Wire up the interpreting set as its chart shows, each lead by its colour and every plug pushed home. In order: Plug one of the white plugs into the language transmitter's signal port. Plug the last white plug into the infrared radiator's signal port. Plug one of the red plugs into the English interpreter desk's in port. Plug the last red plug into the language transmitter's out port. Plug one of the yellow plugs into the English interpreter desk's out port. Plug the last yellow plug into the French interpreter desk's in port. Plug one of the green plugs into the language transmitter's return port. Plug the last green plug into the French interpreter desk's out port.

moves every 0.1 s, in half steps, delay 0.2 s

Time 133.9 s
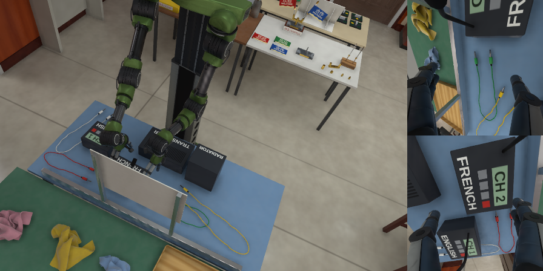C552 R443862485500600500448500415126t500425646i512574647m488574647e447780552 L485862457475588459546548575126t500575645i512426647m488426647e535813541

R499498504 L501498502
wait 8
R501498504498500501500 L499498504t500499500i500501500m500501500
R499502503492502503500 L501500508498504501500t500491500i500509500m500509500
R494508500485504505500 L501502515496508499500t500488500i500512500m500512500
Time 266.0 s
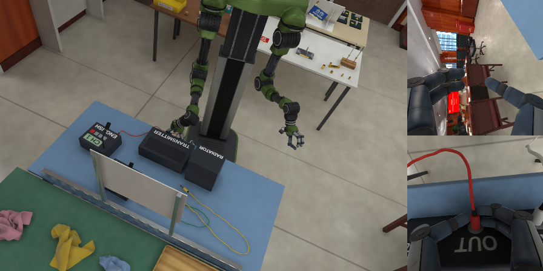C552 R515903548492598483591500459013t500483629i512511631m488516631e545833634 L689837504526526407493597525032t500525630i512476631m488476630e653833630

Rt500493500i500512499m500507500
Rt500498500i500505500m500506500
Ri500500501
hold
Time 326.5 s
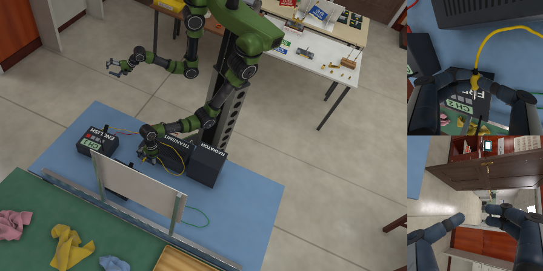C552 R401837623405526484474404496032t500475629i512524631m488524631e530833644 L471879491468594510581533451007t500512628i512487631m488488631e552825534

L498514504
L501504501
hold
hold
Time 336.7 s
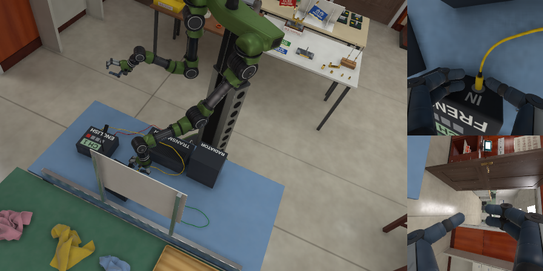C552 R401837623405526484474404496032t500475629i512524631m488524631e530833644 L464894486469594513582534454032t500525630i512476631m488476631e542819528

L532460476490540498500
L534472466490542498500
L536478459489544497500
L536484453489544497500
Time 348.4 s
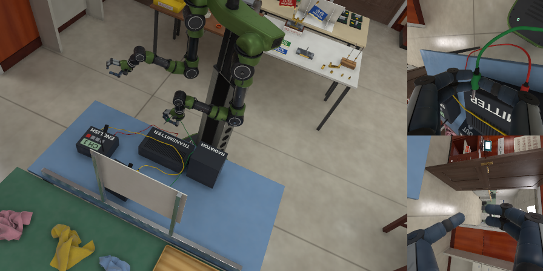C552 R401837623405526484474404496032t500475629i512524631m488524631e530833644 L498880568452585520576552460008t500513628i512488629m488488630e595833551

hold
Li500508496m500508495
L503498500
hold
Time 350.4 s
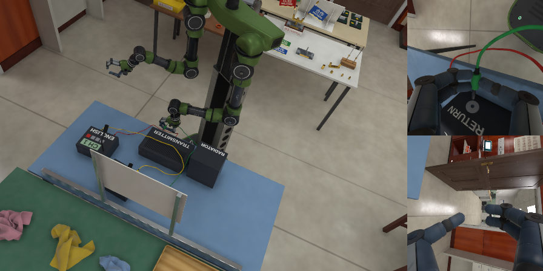C552 R401837623405526484474404496032t500475629i512524631m488524631e530833644 L496901570453586518578550463008t500513628i512488630m488488630e593833551

L498500491500496500500
L492500486500494500500
L488500478500494500500
L488500478500494500500
L491500478
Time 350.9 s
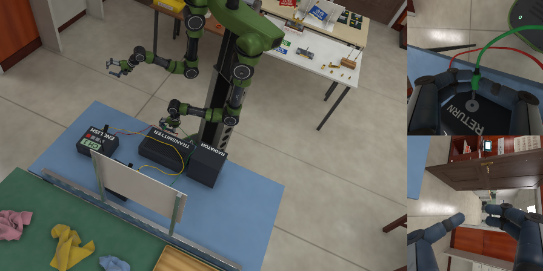C552 R401837623405526484474404496032t500475629i512524631m488524631e530833644 L495901568453586517579550465008t500513628i512488630m488488630e592833551

L492498480
L494498479
L494498479
L492500477
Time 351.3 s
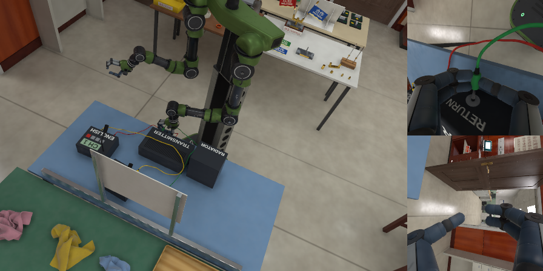C552 R401837623405526484474404496032t500475629i512524631m488524631e530833644 L493901564452586516580550467008t500513628i512488630m488488630e591833552

L491500478
L494498484t500491496i500507497
hold
hold
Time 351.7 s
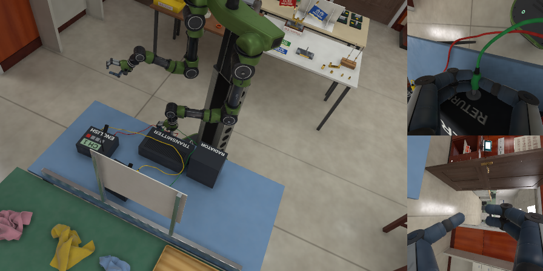C552 R401837623405526484474404496032t500475629i512524631m488524631e530833644 L492901561452586516580550466008t500513628i512488630m488488630e590833552

hold
Lt500496498i500504498m500505498
Lt500500499i500501500m500501500
L500500497t500502500i500499500m500499500
Lt500502500i500497500m500497500
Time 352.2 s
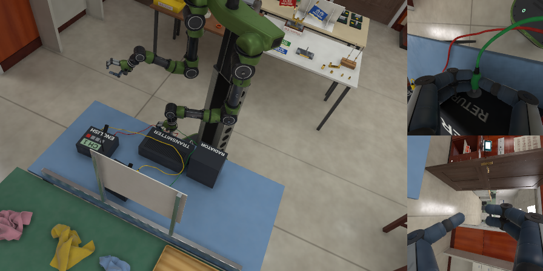C552 R401837623405526484474404496032t500475629i512524631m488524631e530833644 L492901560452587516580550466009t500514628i512488630m488488630e589833552

Lt500503500i500496500m500496500
Lt500503500i500496500m500496500
Li500496500m500497500
Lm500498500
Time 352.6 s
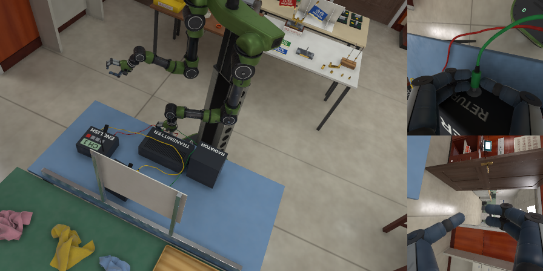C552 R401837623405526484474404496032t500475629i512524631m488524631e530833644 L491901559452586516580550466016t500517628i512484631m488484631e589833552

L504498507500502500500t500501501m500498500
L508500517500506500500t500501501
L508502520500508500500
L506502516
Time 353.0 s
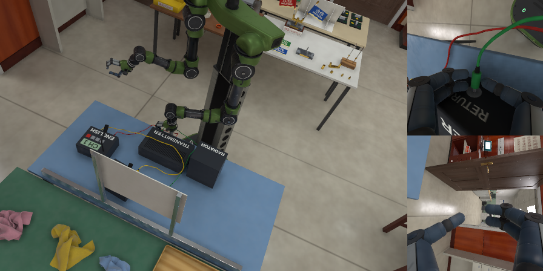C552 R401837623405526484474404496032t500475629i512524631m488524631e530833644 L492901561453587517579550466020t500519629i512482631m488482631e590833552

hold
hold
hold
Lt500496500i500504500m500504500
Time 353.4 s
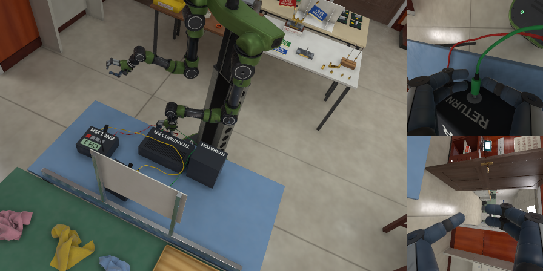C552 R401837623405526484474404496032t500475629i512524631m488524631e530833644 L492902563453587518579550464021t500519629i512482631m488481631e590833552

Lt500495500i500505500m500505500
Li500505500m500505500
Lt500501500i500505500m500505500
Li500505500m500505500
Li500505500m500500499
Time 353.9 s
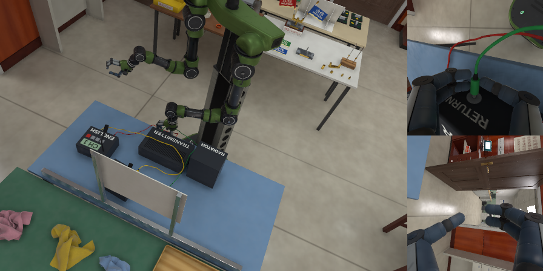C552 R401837623405526484474404496032t500475629i512524631m488524631e530833644 L492902563453587518579550464012t500516630i512487631m488486631e590833552

Li500505500m500499500
Li500505500
L501498499t500499499i500501499m500501499
L499498493t500495498i500502498m500504498
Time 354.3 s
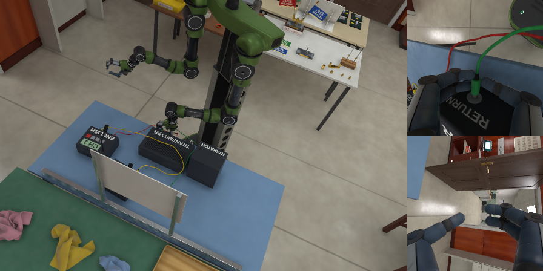C552 R401837623405526484474404496032t500475629i512524631m488524631e530833644 L492901563453587518579550464011t500518630i512492631m488487631e590833552

L495500486t500492496i500504497m500506497
L491500478t500491496i500506497m500506498
L490500474m500506498
L488498470
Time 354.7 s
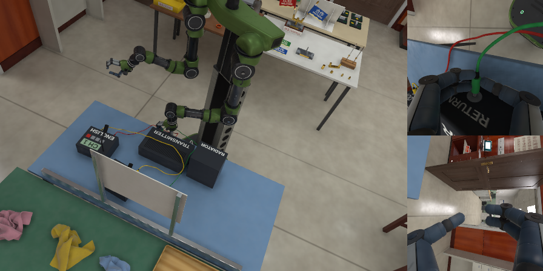C552 R401837623405526484474404496032t500475629i512524631m488524631e530833644 L492902562453587518579550463008t500515628i512492630m488489630e589833552

L488500473
L491500478
hold
hold
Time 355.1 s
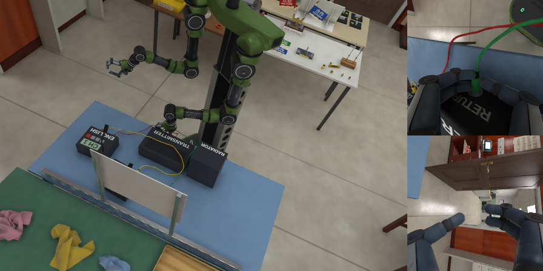C552 R401837624405526484474403496032t500475629i512524631m488524631e530833644 L490901559453587518578550463007t500515628i512492631m488489630e588833552

L496500487
L498500491
L500500494
L501500499
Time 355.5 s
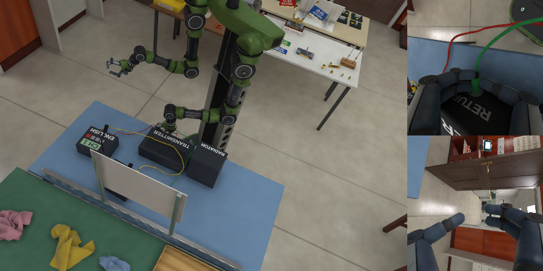C552 R401837624405526484474403496032t500475629i512524631m488524631e530833644 L490901559453587518578550463007t500515628i512492631m488489630e588833552

L503500503
hold
hold
hold
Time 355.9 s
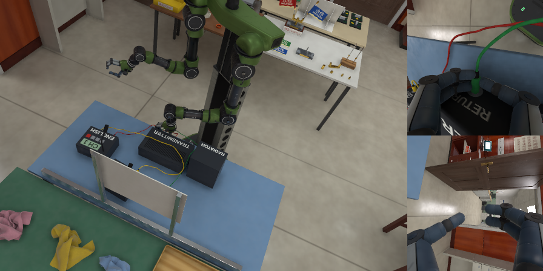C552 R401837623405526484474404496032t500475629i512524631m488524631e530833644 L490901559453587518579550464007t500515628i512492631m488489630e588833552

hold
Lt500497498i500501498m500502498
Lt500505500i500492500m500494500
Lt500510501i500487500m500488500
Lt500510501i500485500m500488500
Li500490500
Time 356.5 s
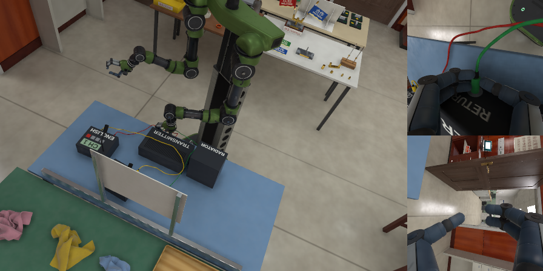C552 R401837623405526484474404496032t500475629i512524631m488524631e530833644 L491901559453587518579550464013t500517628i512488630m488486630e588833552

Lm500497500
hold
Lt500499500
Lt500499500
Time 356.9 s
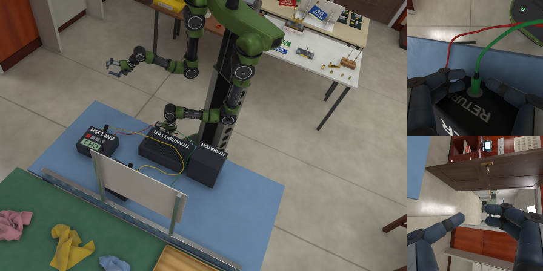C552 R401837623405526484474404496032t500475629i512524631m488524631e530833644 L491901559453587518579550464032t500525629i512476630m488476630e588833552

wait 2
L504486504
L507470510
L511450515
L515434516500502500500
L525418507497506503500
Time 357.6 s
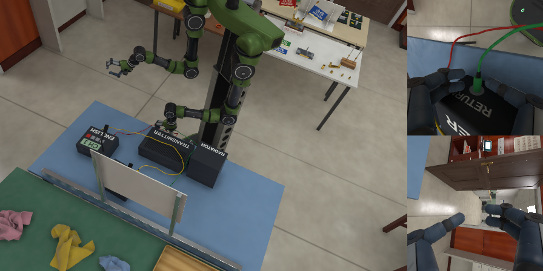C552 R401837623405526484474404496032t500475629i512524631m488524631e530833644 L491897560453587518579550464031t500525629i512476630m488476630e590833552

L536410494496510504500
L545412469493514507500
L546418444488514508500
L543432417484514506500
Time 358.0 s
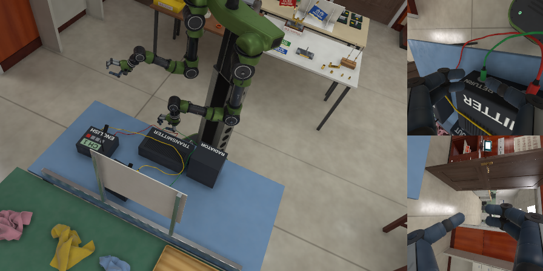C552 R401837623405526484474404496032t500475629i512524631m488524631e530833644 L496882560452586518576551458031t500525629i512476630m488476630e596833552

L539446398480512505500
L534458384479512503500
L529466378477510502500
L526472375477510499500
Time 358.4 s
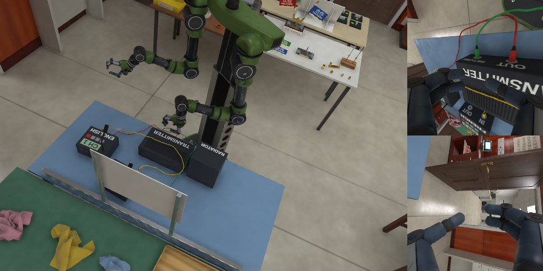C552 R401837623405526484474404496032t500475629i512524631m488524631e530833644 L503872543450586514570549447031t500525629i512476630m488476630e603832554

L525476374477508496500
L525480371478508493500
L525482371479506492500
L526484372481506491500
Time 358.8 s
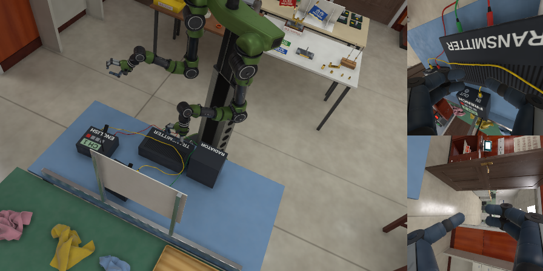C552 R401837623405526484474404496032t500475629i512524631m488524631e530833644 L507867521452588506567541438031t500525629i512476630m488476630e601832558

L528486371481506491500
L532488372481504488500
L535490373481504488500
L539494374482502487500
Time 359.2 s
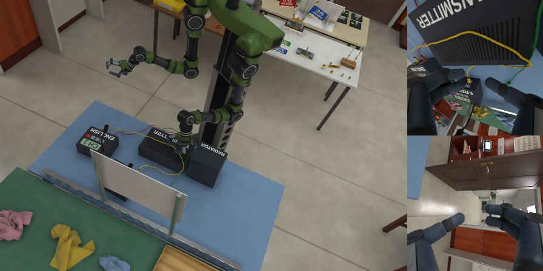C552 R401837623405526484474404496032t500475629i512524631m488524631e530833644 L512865499457590498566530431031t500525629i512476630m488476630e594833558

L542498374483502488500
L545502374483502488500
L547504374483502488500
L550508377485502487500
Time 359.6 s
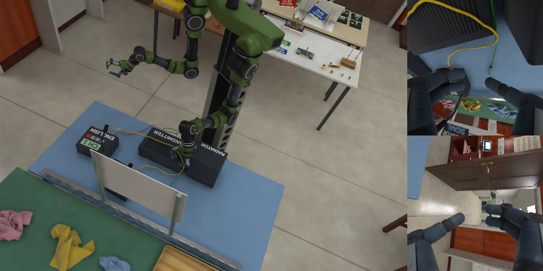C552 R401837623405526484474404496032t500475629i512524631m488524631e530833644 L519864477464593491567519428031t500525629i512476630m488476630e587833553

L553512378485500487500
L554514379485500487500
L556518380485500487500
L557520382485500487500
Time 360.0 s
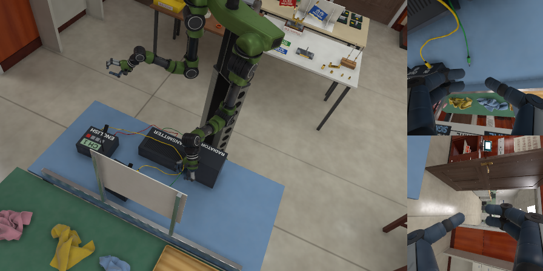C552 R401837623405526484474404496032t500475629i512524631m488524631e530833644 L528866455471594484567508426031t500525629i512476630m488476630e581833546

L558520383486500488500
L557520385486500488500
L555520386486500488500
L551520396488502490500
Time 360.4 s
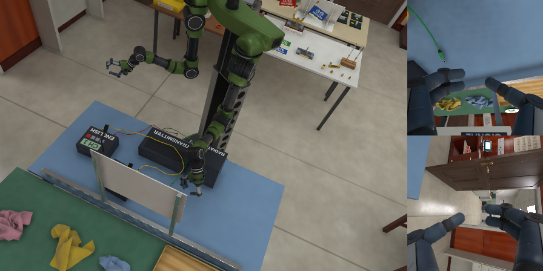C552 R401837623405526484474404496032t500475629i512524631m488524631e530833644 L538870435477595477567498426031t500525629i512476630m488476630e578831537

L546516411489502491500
L537512433
L526508454495500494500
L514504476
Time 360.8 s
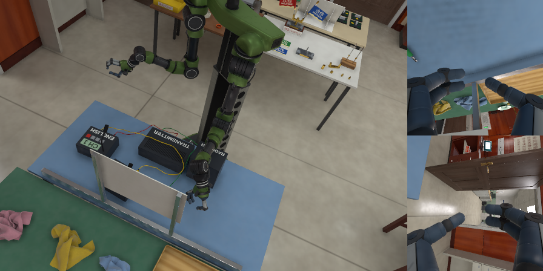C552 R401837623405526484474404496032t500475629i512524631m488524631e530833644 L546873418482594472566490425031t500525629i512476630m488476630e576829527

L506500492
hold
hold
hold
hold
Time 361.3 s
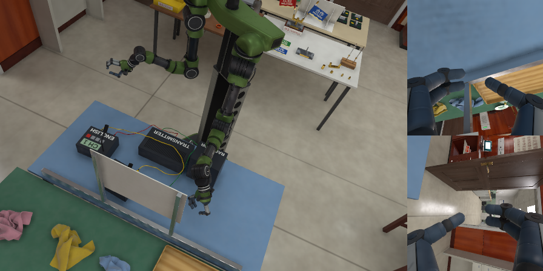C552 R401837623405526484474404496032t500475629i512524631m488524631e530833644 L548874415484594470565488425031t500525629i512476630m488476630e576829525

hold
hold
L500498503
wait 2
B501497500
B503489501
B507477502
L494496505 B511464503
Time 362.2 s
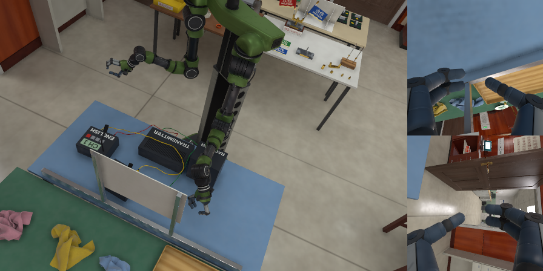C552 R400837623405526484474403495032t500475629i512524631m488524631e529833645 L547874416484594471566488425031t500525629i512476630m488476630e574829526

B515453504
B517445504
B519439504
B520437505
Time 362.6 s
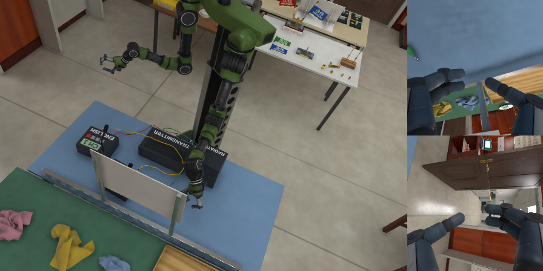C552 R384837634405526483474404496032t500475629i512524631m488524631e513833656 L533874427484594470566488426031t500525629i512476630m488476630e560829538

B520437506
B519441505
B517446504
B514454503
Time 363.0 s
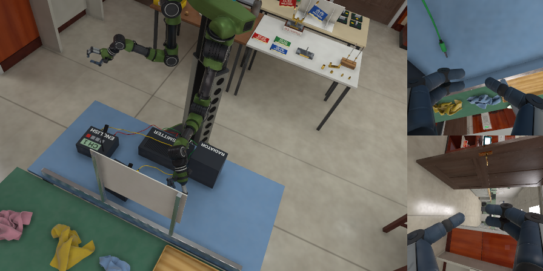C552 R362837648405526481474404495032t500475629i512524631m488524631e491833672 L514874444485594470567487427031t500525629i512476630m488476630e540829554

B511464503
B508476502
B504488501
hold
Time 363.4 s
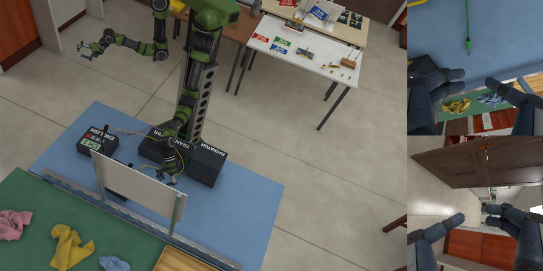C552 R348838657406526481474404495032t500475629i512524631m488524631e478833682 L502873454485594469568487428031t500525629i512476630m488476630e527829564

hold
hold
hold
hold
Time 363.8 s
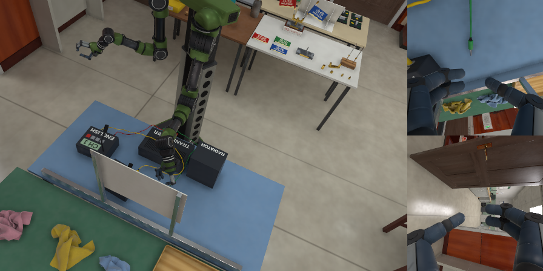C552 R349837656405526481474403495032t500475629i512524631m488524631e477833682 L503874453485594470568488428031t500525629i512476630m488476630e527829565

L498502504506500498500
L501512502513500497500
L503526497523500493500
L503540495532502491500
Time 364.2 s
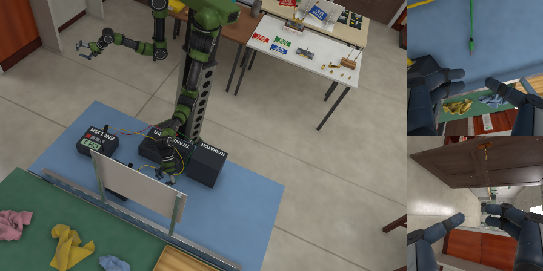C552 R348837657405526481474404495032t500475629i512524631m488524631e477833682 L502875454486595473568489427031t500525629i512476630m488476630e526828563

L502558493535500488500
L500576494532500488500
L500582497523500490500
L500576500513500494500
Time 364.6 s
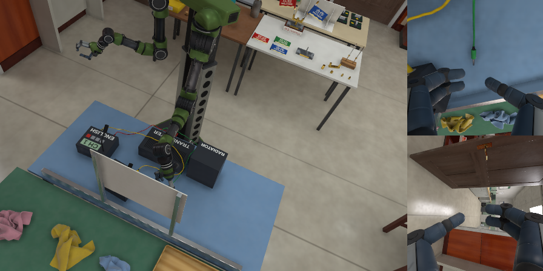C552 R349837656405526481474403495032t500475629i512524631m488524631e477833682 L502884453492599492567499426031t500525629i512476630m488476630e523823552

L500558503506500498500
L501540504
L501520504
hold
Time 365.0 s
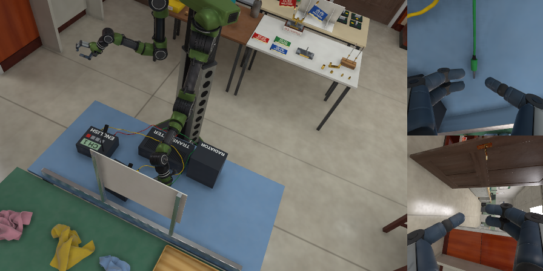C552 R348837656405526481474404495032t500475629i512524631m488524631e477833682 L502896453495600498567502426031t500525629i512476630m488476630e520820547

L501502502
hold
hold
L501508504500496500500
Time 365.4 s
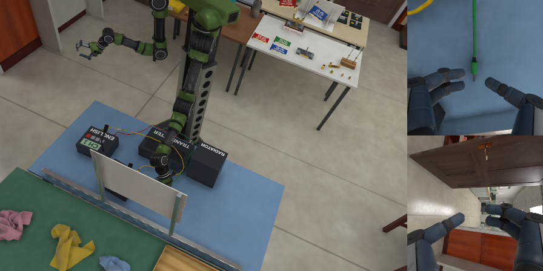C552 R348837657405526481474404495032t500475629i512524631m488524631e477833682 L502898453495600498567502426031t500525629i512476630m488476630e520820546

L500518506500494500500
L501532507500490500500
L501540507500488500500
L501540507500488500500
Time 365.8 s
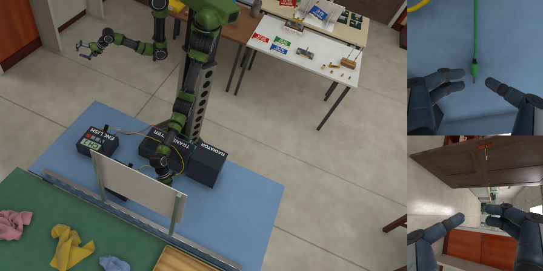C552 R348837657405526481474403495032t500475629i512524631m488524631e477833682 L502901453495600498570502428031t500525629i512476630m488476630e520819545

L501534504
L501528504
L500522503
L501514504
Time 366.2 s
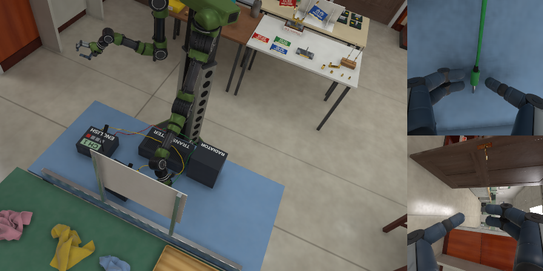C552 R348837656405526481474404495032t500475629i512524631m488524631e477833682 L502908454495600498573503432031t500525629i512476630m488476630e518817542

hold
L501504504t500501501m500500501
hold
hold
